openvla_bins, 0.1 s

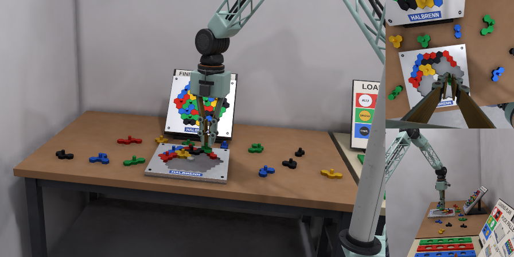R 53 37 1432, -3 95 32, 92 15 -35, 11. Base. Camera 609, 5 -94 -34

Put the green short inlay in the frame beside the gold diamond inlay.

122 129 132 128 128 128 0 128 128 128
